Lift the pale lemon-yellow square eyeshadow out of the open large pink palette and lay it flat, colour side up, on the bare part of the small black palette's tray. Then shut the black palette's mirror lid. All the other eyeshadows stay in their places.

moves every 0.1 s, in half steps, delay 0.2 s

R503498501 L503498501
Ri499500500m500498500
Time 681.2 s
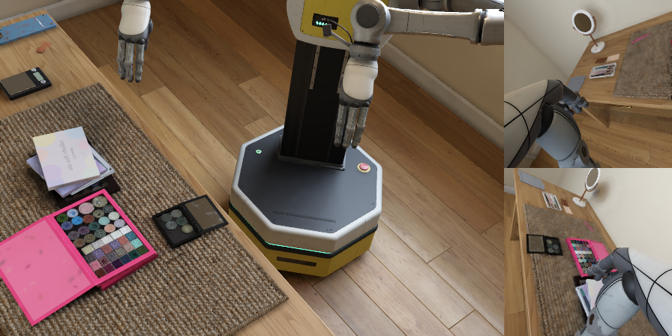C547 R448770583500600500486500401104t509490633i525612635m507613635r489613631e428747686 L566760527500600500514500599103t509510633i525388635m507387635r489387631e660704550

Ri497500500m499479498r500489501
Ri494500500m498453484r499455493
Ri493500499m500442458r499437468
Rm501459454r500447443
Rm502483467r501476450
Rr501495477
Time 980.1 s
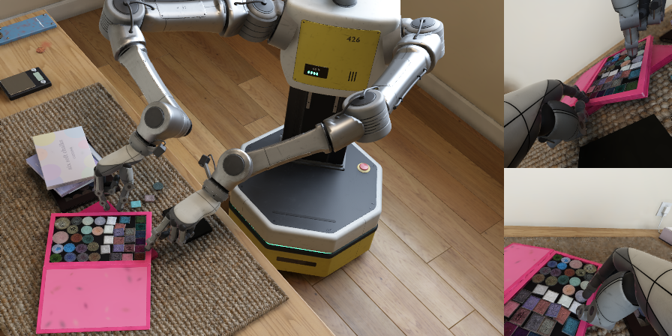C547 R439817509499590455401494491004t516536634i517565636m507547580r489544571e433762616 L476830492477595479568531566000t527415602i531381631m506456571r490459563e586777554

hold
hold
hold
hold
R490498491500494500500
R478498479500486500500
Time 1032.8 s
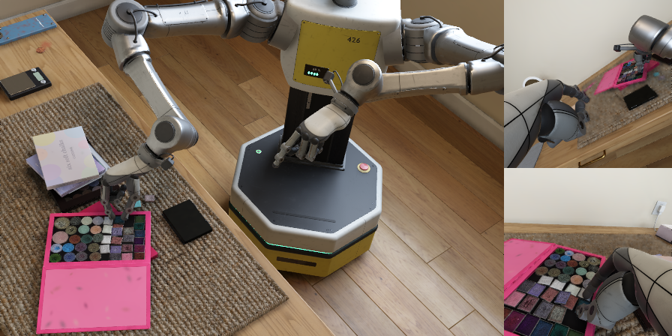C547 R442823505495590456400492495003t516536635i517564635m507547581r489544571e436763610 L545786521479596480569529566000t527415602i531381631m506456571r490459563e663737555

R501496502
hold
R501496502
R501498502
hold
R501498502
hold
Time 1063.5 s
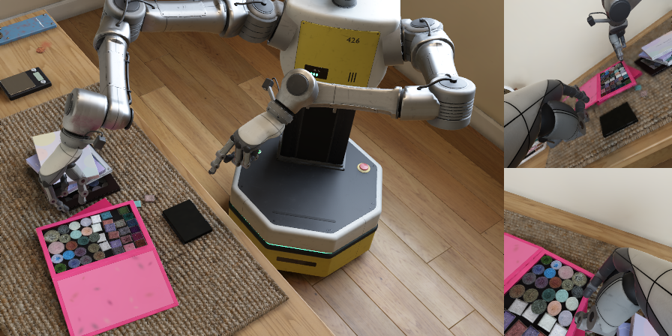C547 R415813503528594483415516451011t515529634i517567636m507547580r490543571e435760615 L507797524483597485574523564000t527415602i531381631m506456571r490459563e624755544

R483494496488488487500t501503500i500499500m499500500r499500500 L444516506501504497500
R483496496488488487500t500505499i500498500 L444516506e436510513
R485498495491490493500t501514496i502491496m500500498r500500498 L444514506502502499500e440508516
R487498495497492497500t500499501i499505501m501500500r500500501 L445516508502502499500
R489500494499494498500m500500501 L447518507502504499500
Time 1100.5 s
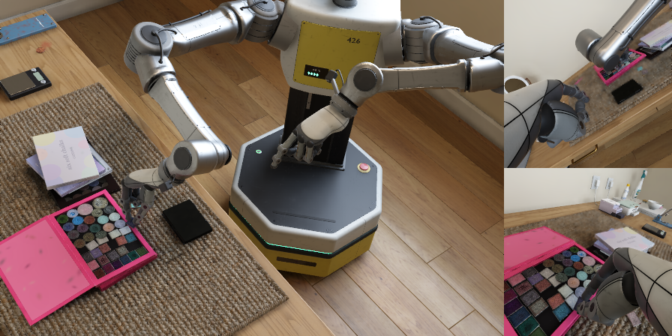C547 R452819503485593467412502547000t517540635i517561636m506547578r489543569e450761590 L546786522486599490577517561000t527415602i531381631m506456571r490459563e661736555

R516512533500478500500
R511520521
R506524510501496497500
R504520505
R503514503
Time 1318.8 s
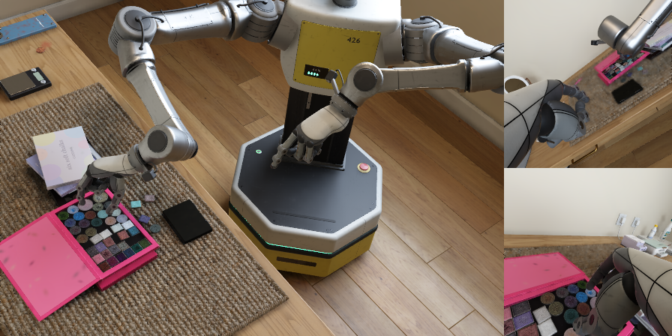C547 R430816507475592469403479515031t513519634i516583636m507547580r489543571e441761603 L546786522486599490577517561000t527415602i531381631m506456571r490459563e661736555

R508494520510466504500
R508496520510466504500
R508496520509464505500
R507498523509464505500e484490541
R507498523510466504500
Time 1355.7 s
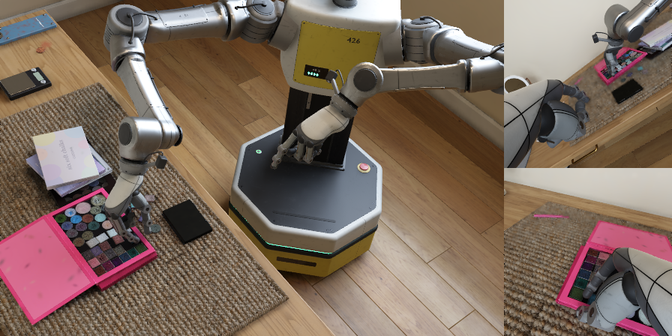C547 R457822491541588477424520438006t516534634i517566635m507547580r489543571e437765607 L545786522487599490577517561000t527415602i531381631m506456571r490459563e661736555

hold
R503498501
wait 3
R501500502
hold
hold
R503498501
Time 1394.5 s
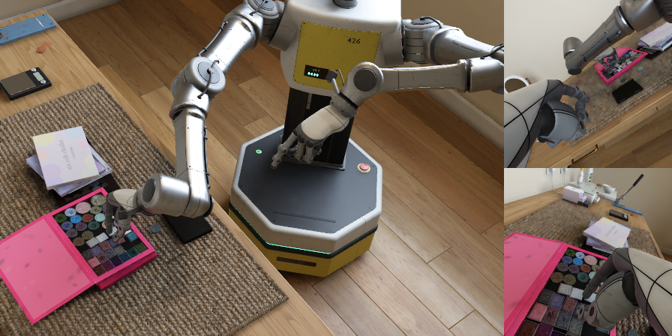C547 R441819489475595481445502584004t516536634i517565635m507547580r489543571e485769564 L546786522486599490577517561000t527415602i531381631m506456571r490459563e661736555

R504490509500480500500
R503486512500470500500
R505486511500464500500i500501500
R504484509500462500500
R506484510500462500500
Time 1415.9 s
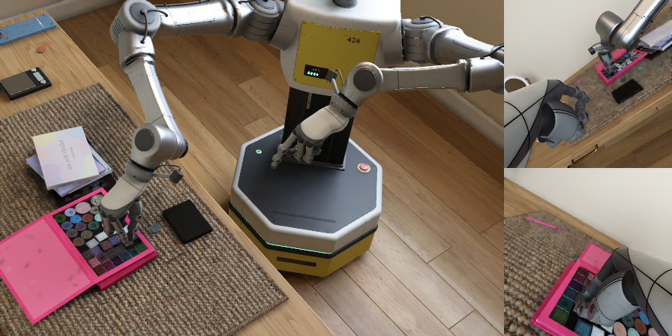C547 R448821486506598480424491435000t516538635i518554635m507547575r489544567e445756599 L545786522487599489577517561000t527415602i531381631m506456571r490459563e661736555

hold
hold
R501500502502500499500
R501502502
R500502500501500497500
R500502500503500497500
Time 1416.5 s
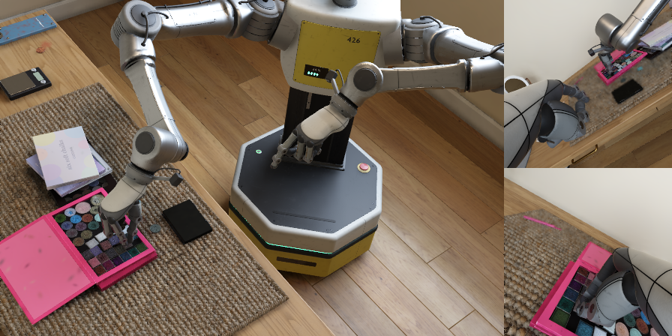C547 R448822485506598481424492436000t516538635i518554635m507547575r489544567e445756598 L546786522487599490577517561000t527415602i531381631m506456571r490459563e661736555

hold
hold
hold
R501498502
hold
R501500502
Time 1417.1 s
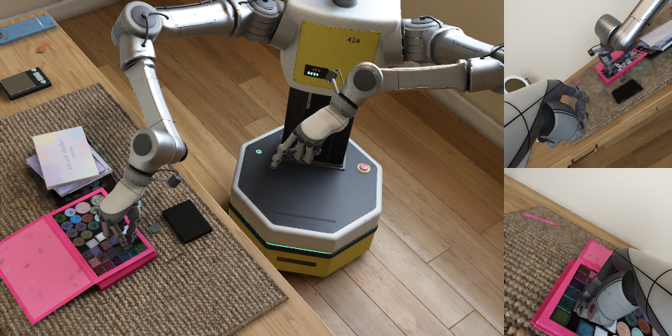C547 R448822485507598482424494435000t516538635i518554635m507547575r489544567e445756598 L545786522487599490577517561000t527415602i531381631m506456571r490459563e661736555

hold
R503498501
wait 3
Ri500503500
Rt500501499i499506500m500500502r500500502
Rt500499500i498513502m500500504r500499504
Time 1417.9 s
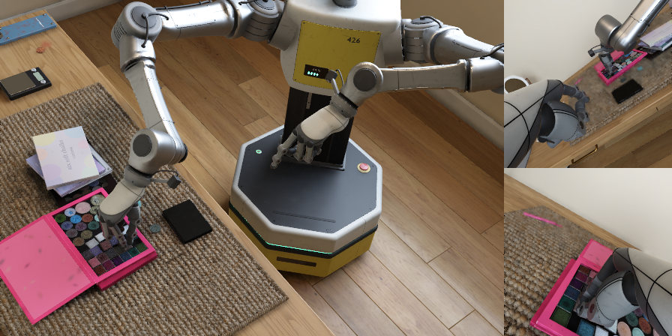C547 R448823485507598482424494435000t516538635i518554635m507547575r489544567e445757598 L546786522487599490577517561000t527415602i531381631m506456571r490459563e661736555

Rt500497500i499510500m500500505r500499504
Ri499506500
Ri500501499
hold
hold
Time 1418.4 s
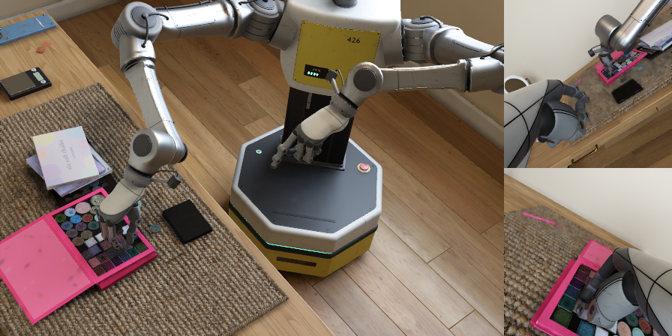C547 R448823485507598482424494435003t516536634i517565635m507547580r489543571e445757598 L546786522487599490577517561000t527415602i531381631m506456571r490459563e661736555

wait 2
R501494502
R501492502
R503484503
R503476503
R503476501
hold
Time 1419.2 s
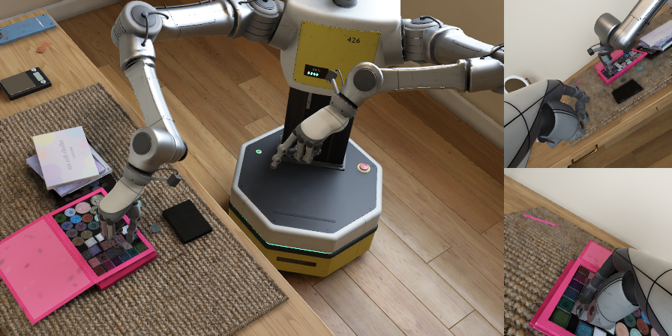C547 R448820485507598482424494436003t516536634i517565635m507547580r489543571e445755598 L545786522487599490577517561000t527415602i531381631m506456571r490459563e661736555

hold
hold
R503496514500492500500t500498500i500502500
R504492524502482499500e488492522
R504488535501472497500e481488534
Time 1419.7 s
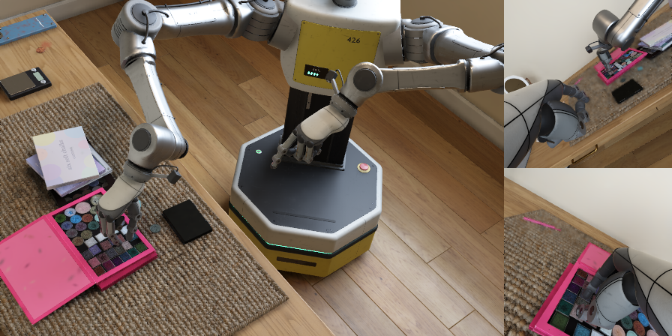C547 R448819486508598483425494434004t516536634i517565635m507547580r489543571e445755599 L546786522487599490577517561000t527415602i531381631m506456571r490459563e661736555

R506486541503468497500
R507488543503466497500
R506488541503464497500
R504492542503464497500
R505494543503464497500
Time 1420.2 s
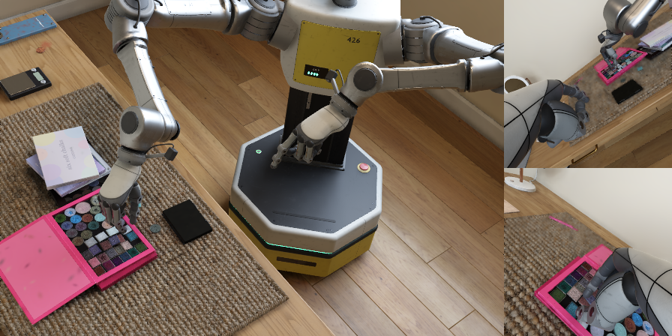C547 R449817496514598488447497415006t516534634i517566635m507547580r489543571e439752611 L546786522487599490577517561000t527415602i531381631m506456571r490459563e661736555

R504498542503464497500
R503500540504464498500
R503504538504464498500
R501506539502464499500
R500510537502464499500
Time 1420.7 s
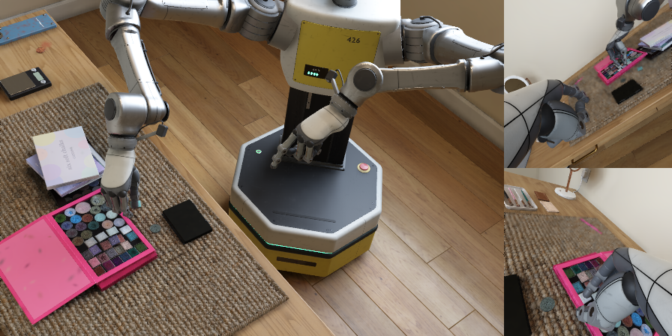C547 R450817507518598496478500402006t516534634i517566635m507547580r489543571e434752621 L545786522486599490577517561000t527415602i531381631m506456571r490459563e661736555

R502510536502464499500
R502512532504464498500e498504505
R501510528502464499500e499504498
R502510525502472499500
R501514523502482499500
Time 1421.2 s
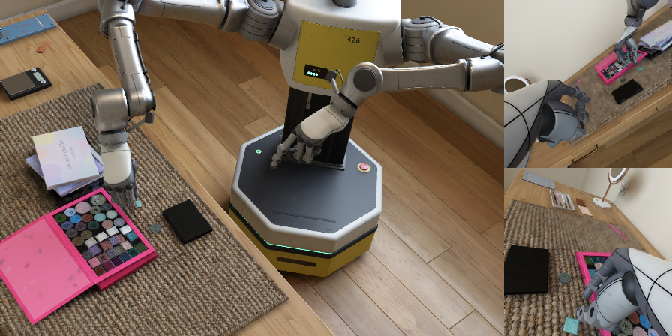C547 R450820516519598503512501401006t516534634i517566635m507547580r489543571e433753626 L545786522487599490577517561000t527415602i531381631m506456571r490459563e661736555

R501518519502490499500
R503518512
R502512506500498500500
hold
hold
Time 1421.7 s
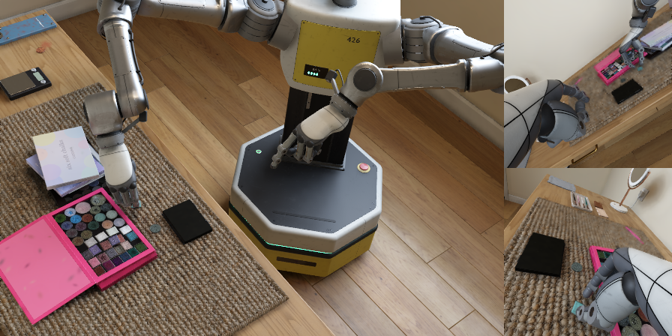C547 R450825520519598506521502402006t516534634i517566635m507547580r489543571e432755627 L545786522487599490577517561000t527415602i531381631m506456571r490459563e661736555

hold
R503500503
R502504504500498500500
R502506504
R502506504
R502506504
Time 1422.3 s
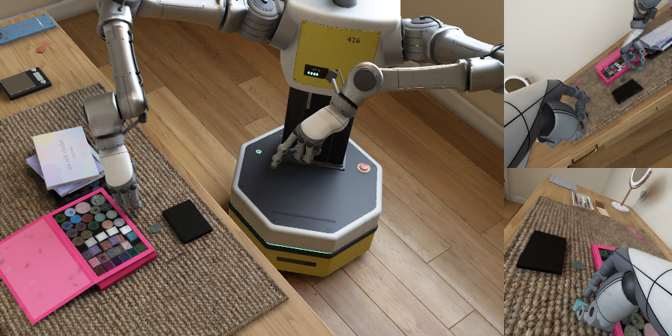C547 R450826520519598506522502402006t516534634i517566635m507547580r489543571e431755627 L545786522487599490577517561000t527415602i531381631m506456571r490459563e661736555

R502504504
hold
R503498501
R503498501
hold
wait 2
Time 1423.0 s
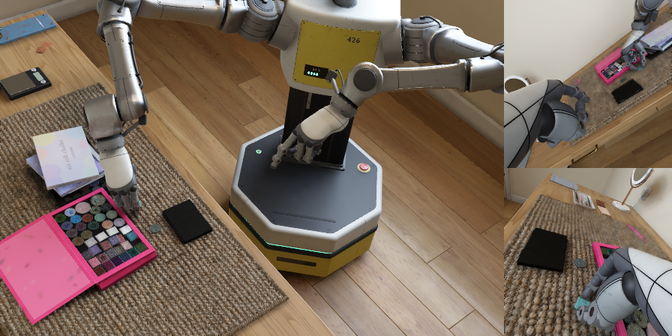C547 R450828520519598506522502402006t516534634i517566635m507547580r489543571e431756627 L546786522487599490577517561000t527415602i531381631m506456571r490459563e661736555

hold
R503498501
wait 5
R501498502
hold
hold
hold
R503498501
hold
hold
hold
hold
R503498503
hold
hold
hold
hold
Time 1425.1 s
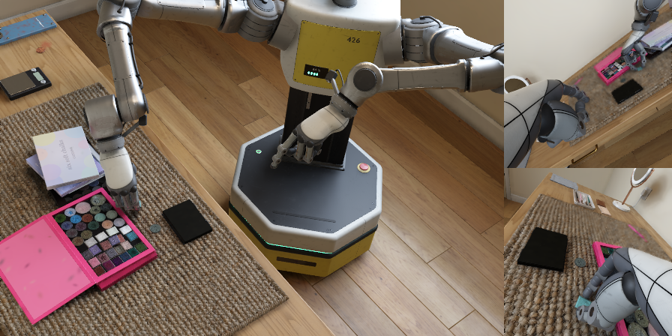C547 R450828520519598506522502402006t516535634i517566635m507547580r489543571e431756627 L545786522487599490577517561000t527415602i531381631m506456571r490459563e661736555

R501496502
hold
R503496501
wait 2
Rt501502500i500499500
Rt501505500i500496500
Rt501505500
Rt501505500i500496500
Rt501505500i501495500
Rt501505500
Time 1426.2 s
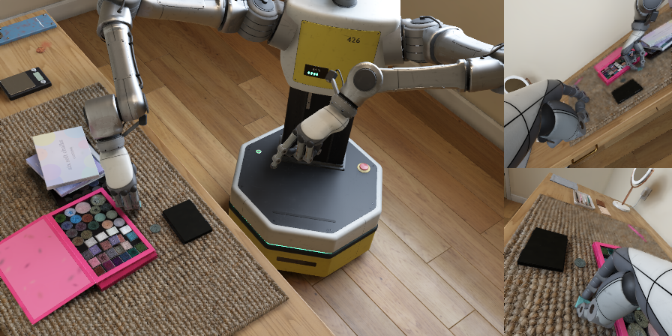C547 R450828520519598506522502402000t517539634i517563635m507547580r489543571e431756627 L546786522487599490577517561000t527415602i531381631m506456571r490459563e661736555

Rt501504500i501495500
Rt500500499i500496500
Rt500502499i500498499m500500499
Rm500500498r500501499
Rm500500497r500501498
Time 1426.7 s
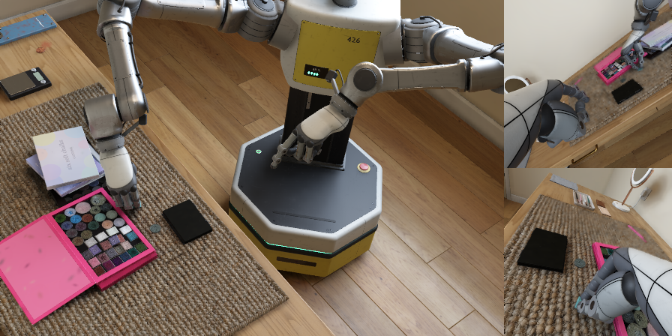C547 R450828520519598506522502402000t517541634i517559636m507547580r489543571e431756627 L546786522487599490577517561000t527415602i531381631m506456571r490459563e661736555

hold
hold
Rr500500499
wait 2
Rt500504499i500496499m500500499
R501496502r500500499
Ri501496499m500500498
R503494501r500500499
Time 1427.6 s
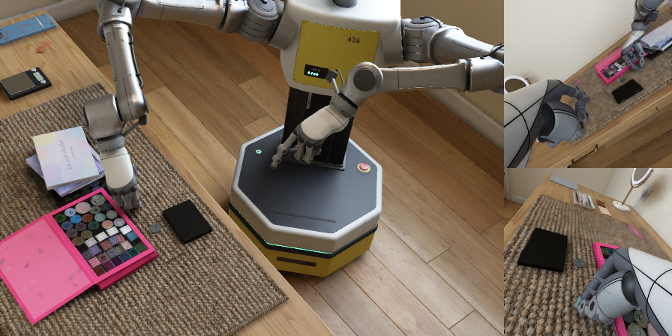C547 R450828520519598506522502402000t517542635i517560636m507547577r489544568e431756627 L546786522487599490577517561000t527415602i531381631m506456571r490459563e661736555

R503490501r500500499
R503486501
R503484501
R503486501
R501490502
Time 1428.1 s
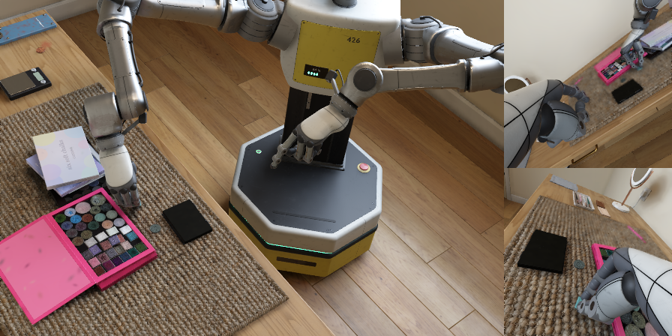C547 R450826520519598506522502402000t517542635i518560636m507547575r489544567e431755627 L546786522487599490577517561000t527415602i531381631m506456571r490459563e661736555

hold
hold
hold
R503486497500508500500
R503474490501518502500
R503472481501526502500
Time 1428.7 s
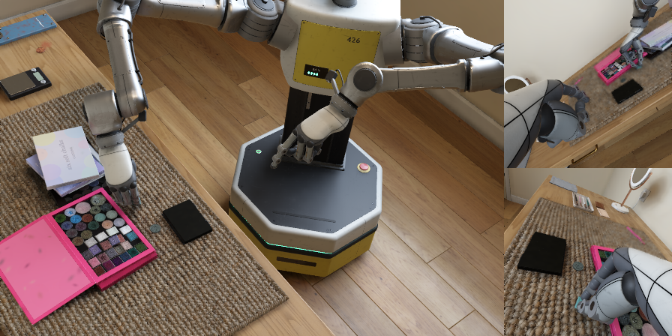C547 R450825520519598506521502402000t517542635i518560636m507547575r489544567e431755627 L545786522487599490577517561000t527415602i531381631m506456571r490459563e661736555

R505478474499532503500
R506484472500534504500
R506488474502536506500e512488476
R508490473502536506500e514488471
R507490469500538504500e516488465
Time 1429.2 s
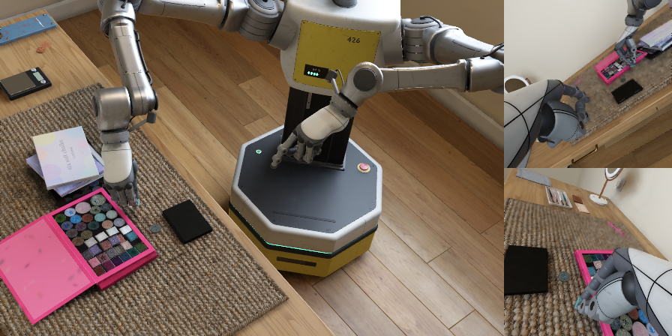C547 R450819514518598502495503400000t517542635i518560636m507547575r489544567e433752624 L545786522487599490577517561000t527415602i531381631m506456571r490459563e661736555

R509494468500538504500e516494461
R509494468500536506500
R508496466502536506500
R506496463502536506500
R507498460504536505500
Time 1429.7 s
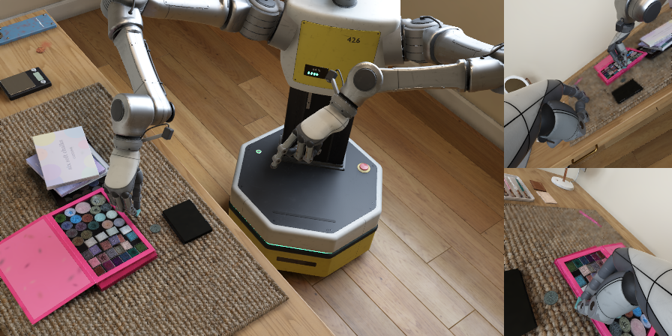C547 R451818505514599498461504408000t517542635i518560636m507547575r489544567e438750615 L545786522487599489577517561000t527415602i531381631m506456571r490459563e661736555

R507500460506536504500
R506502463507536506500
R506502467507534506500
R506502472504528505500
R506504478502520504500
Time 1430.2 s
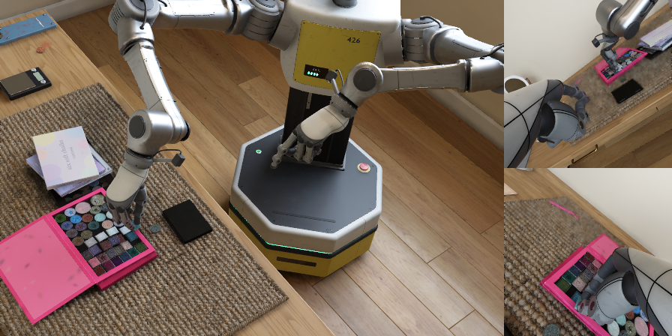C547 R452819494510599499433506426000t517542635i518560636m507547575r489544567e446750600 L546786522487599489577517561000t527415602i531381631m506456571r490459563e661736555

R503508486501514502500e524504469
R503508490500508500500
R503504497500504500500
hold
R501498502
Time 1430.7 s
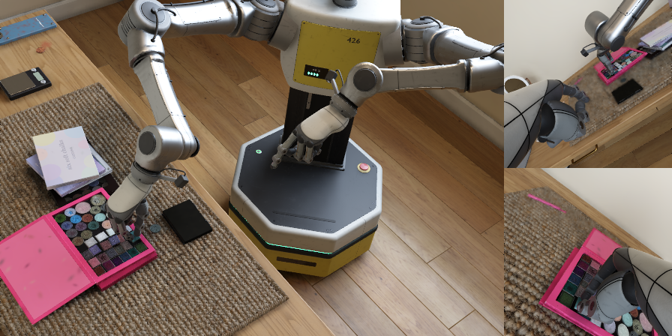C547 R453821489509600500422507437000t517542635i518560636m507547575r489544567e451751593 L546786522487599490577517561000t527415602i531381631m506456571r490459563e661736555

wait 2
R501500502500502500500
R500502500502504499500
R500502500
R503502501501500497500
hold
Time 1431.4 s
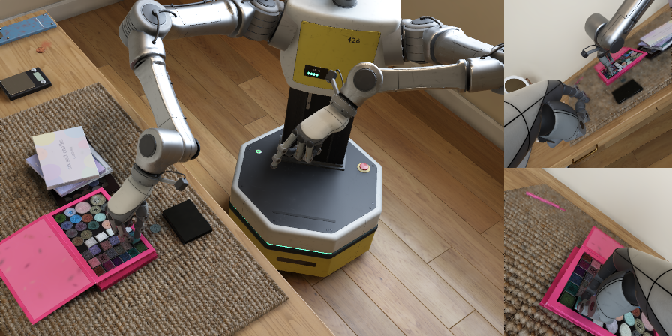C547 R452822489509600501421508439000t517542635i518560636m507547575r489544567e452751592 L546786522487599490577517561000t527415602i531381631m506456571r490459563e661736555

R501498502
hold
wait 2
R503498501
R503500503
hold
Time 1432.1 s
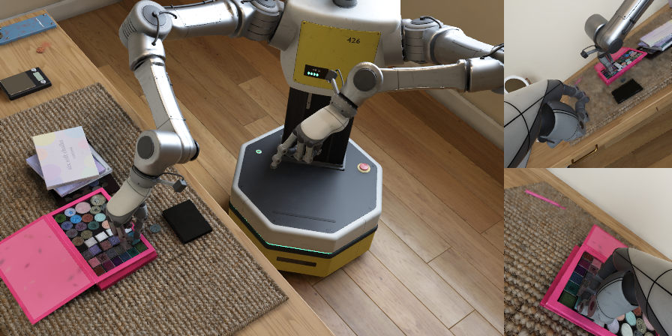C547 R452822489510599501421509439000t517542635i518560636m507547575r489544567e451751592 L545786522487599490577517561000t527415602i531381631m506456571r490459563e661736555

hold
hold
R503498501
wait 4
R502498504
hold
hold
hold
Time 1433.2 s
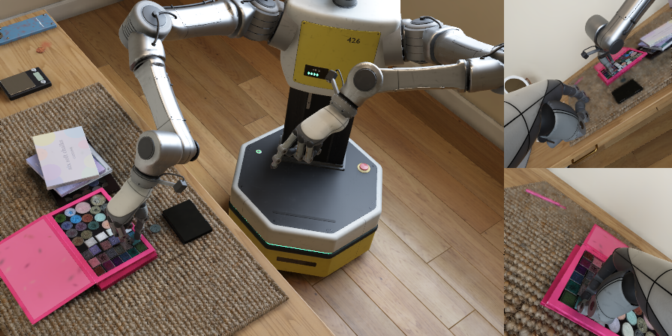C547 R453823489510599501421509439000t517542635i518560636m507547575r489544567e451752593 L545786522487599490577517561000t527415602i531381631m506456571r490459563e661736555

Rt500503499i500497499
Rt500500499i500500499m500500502r500500502
R501496502t499496500i499504500m499500504r500500504
Rt499494500i499505500m500499504r500499504
R503496501m500500502
Rm500500501r500500501
hold
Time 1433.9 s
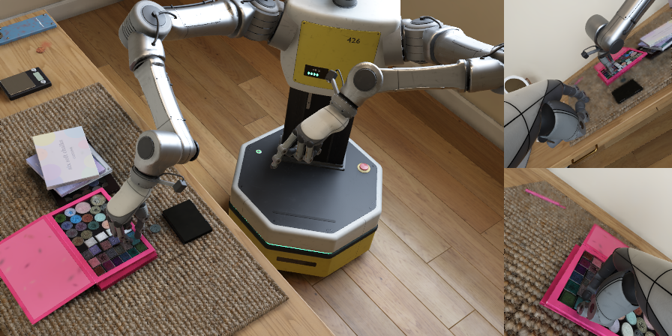C547 R452823489510599501421509439001t516538634i517563635m507547579r489543571e451752593 L545786522487599490577517561000t527415602i531381631m506456571r490459563e661736555

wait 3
R501494502
R501490502
R503486501
R503482503
R502482504
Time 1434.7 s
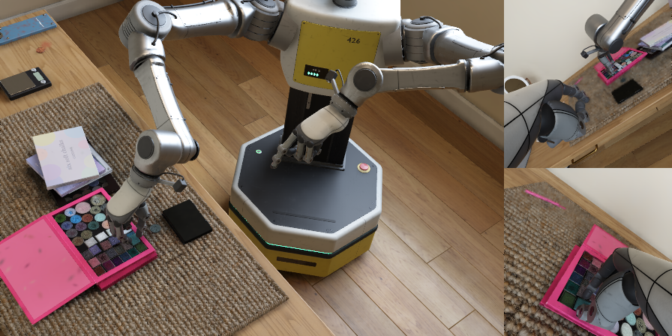C547 R452822489510599501421509439004t516536634i517565636m507547580r489544571e451751593 L545786522487599490577517561000t527415602i531381631m506456571r490459563e661736555

R501482502
R501486502
hold
hold
hold
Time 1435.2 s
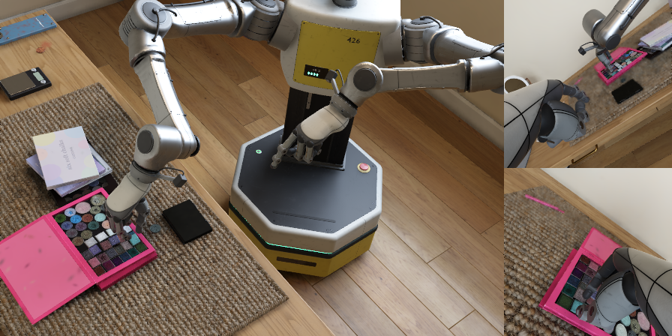C547 R453818489510599501421509439004t516536634i517565636m507547580r489544571e451750593 L546786522487599490577517561000t527415602i531381631m506456571r490459563e661736555

R485488506494500507500t500497500i500503500
R464478513486498512500t499494500i499507500
R442474522483496516500t498491500i499510500e470494543
R428478530483496516500t498490500i499511500
R422482532486498514500t498489500i500511500
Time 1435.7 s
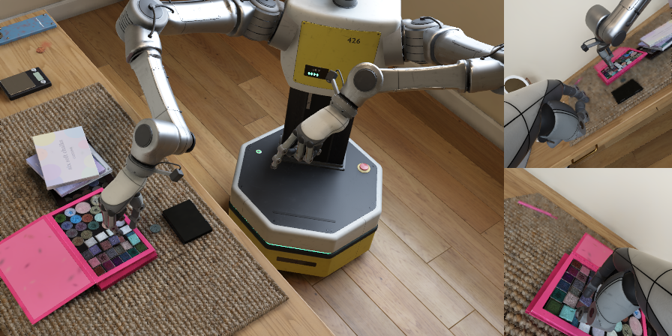C547 R445815491503600493422498438012t515530634i516570635m507547580r489544571e447749599 L545786522486599490577517561000t527415602i531381631m506456571r490459563e661736555

R419488533489500511500t498491500i500510500
R418492532490500508500i500506500
R417494534492500508500e477506540
R419496535493500509500
R419496535493500509500
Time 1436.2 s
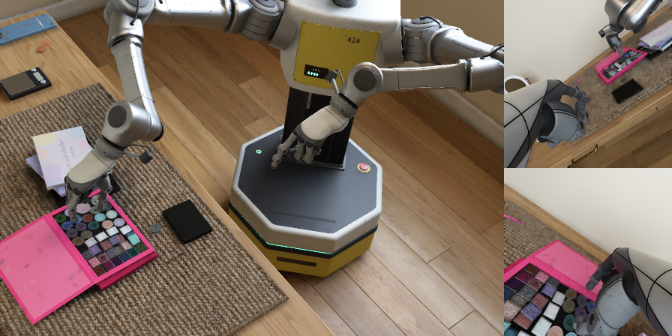C547 R422812499493598483423484438031t513519635i516583636m507547580r489544571e438751613 L545786522487599490577517561000t527415602i531381631m506456571r490459563e661736555

R419504533494500507500
R422512532494500507500
R437520526494500507500
R456526518495500504500
R476526510
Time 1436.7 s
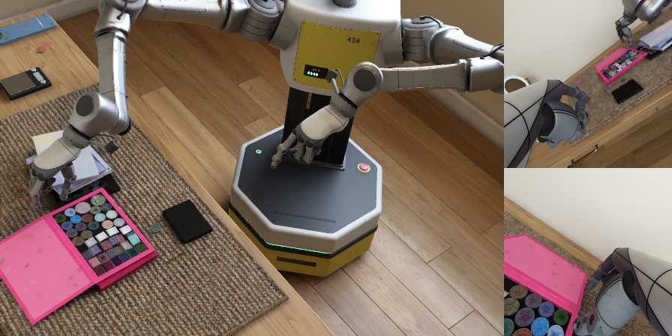C547 R401815507487597478425476438031t513518635i516583636m507547580r489544571e433755622 L545786522487599490577517561000t527415602i531381631m506456571r490459563e661736555

R491524504e501508491
R499512503
hold
hold
R504500498
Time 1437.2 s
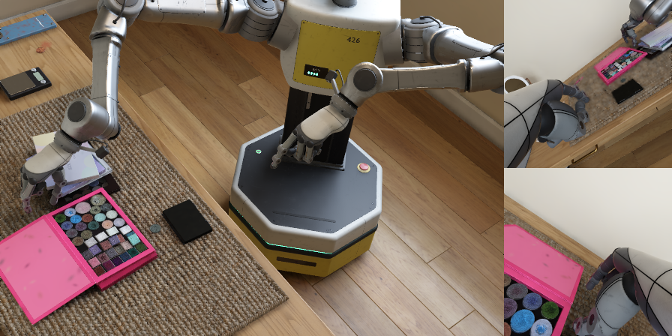C547 R397820508486596477425475439031t513518635i516583636m507547580r489544571e432756623 L546786522487599490577517561000t527415602i531381631m506456571r490459563e661736555

R507506495
R507508495
R505508496
R504508498
R503506501
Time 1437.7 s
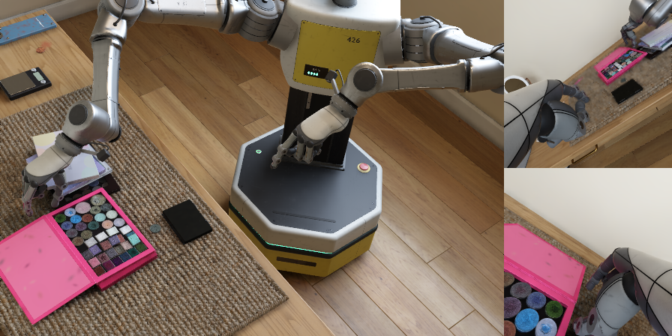C547 R398822507486596477425475439031t513518635i516583636m507547580r489544571e433757621 L546786522487599490577517561000t527415602i531381631m506456571r490459563e661736555

R503504501
R503504501
hold
hold
hold
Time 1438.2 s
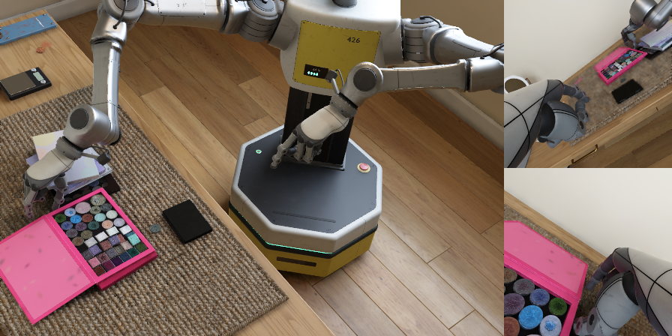C547 R398824507486596477425475439031t513518635i516583636m507547580r489544571e433758621 L545786522487599490577517561000t527415602i531381631m506456571r490459563e661736555

R503496501
hold
hold
R504498500
hold
hold
R502496499
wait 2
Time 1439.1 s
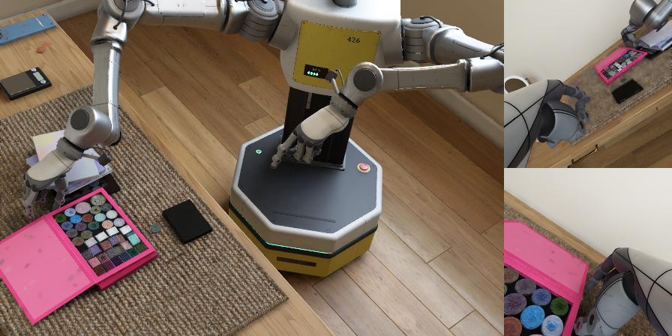C547 R398824506486596477425475439031t513518635i516583636m507547580r489544571e433758620 L545786522487599490577517561000t527415602i531381631m506456571r490459563e661736555

R504496500t500500499
hold
hold
R504498498
hold
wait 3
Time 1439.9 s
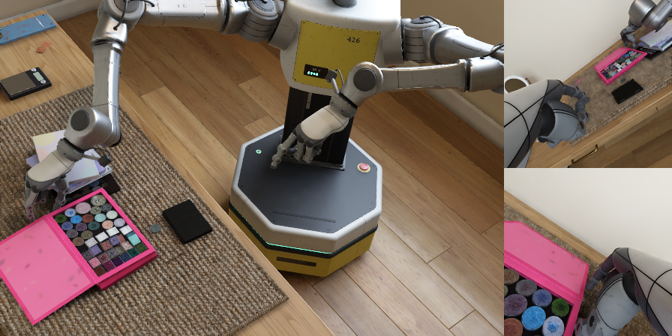C547 R399824506486596477425475439031t513518634i516583636m507547580r489544571e433759620 L545786522487599490577517561000t527415602i531381631m506456571r490459563e661736555

R504496500
Rt500500501
R504496498
hold
R504498498
hold
R504498500
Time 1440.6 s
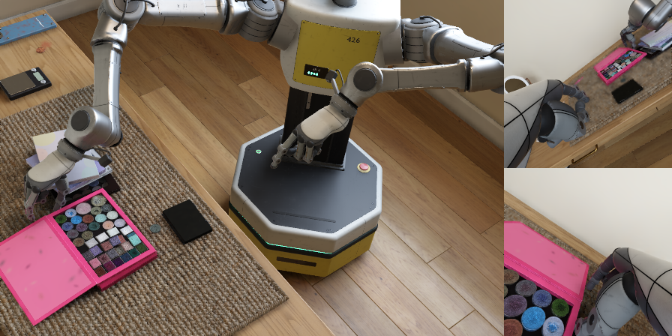C547 R399824505486596477425475439032t513518635i516583636m507547580r489544571e433759619 L546786522487599490577517561000t527415602i531381631m506456571r490459563e661736555

hold
Rt500500499
R504498498
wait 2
R503496501
R504496500
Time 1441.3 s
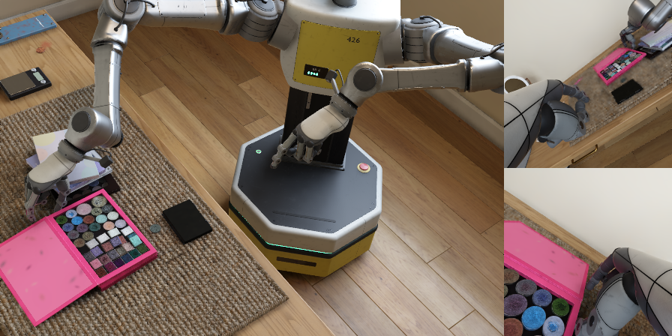C547 R400825505486596477425475439031t513518634i516583636m507547580r489544571e433759619 L545786522487599490577517561000t527415602i531381631m506456571r490459563e661736555

hold
hold
Rt500500501
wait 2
R501498502
R500496504
R498492505
R498484505
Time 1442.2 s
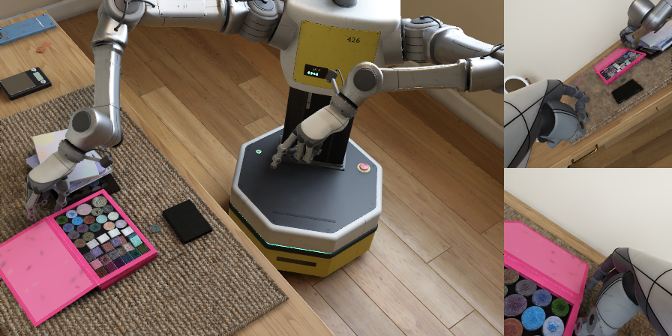C547 R400824505486596477425475439031t513518635i516583636m507547580r489544571e433759619 L546786522487599490577517561000t527415602i531381631m506456571r490459563e661736555

R500474504
R503466503
R506460498
R507460495
R506474498e507488491
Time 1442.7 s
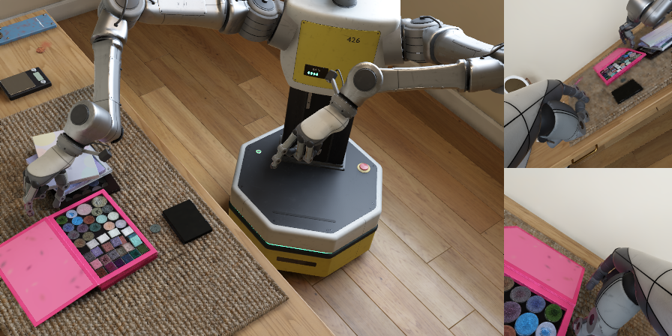C547 R400818505486596477425475439031t513518635i516583636m507547580r489544571e433756620 L545786522487599490577517561000t527415602i531381631m506456571r490459563e661736555

hold
hold
R501496502
R503496501t500502500i500498500
R515492494500498494500t501506500i500494500
R527488487500498485500t501509500i500491500
